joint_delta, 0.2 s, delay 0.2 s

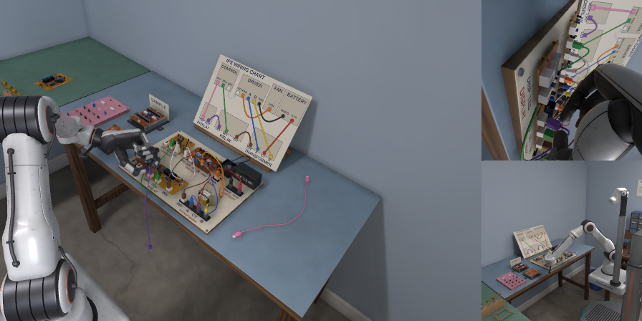R joints -53 36 99 -101 103 31, 535 227 877, 4 -91 -42, 100 2 3, 5, tips 23 47 154, 25 85 157, 10 62 94, -14 60 82, -31 57 75. Torso joints 412. Base. Camera 10 -487 1719, 62 42 -66, 63 -77 11

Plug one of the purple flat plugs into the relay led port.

R501494503501499497499t500501500i500500500m499499508r500499508l500500506 B500500500
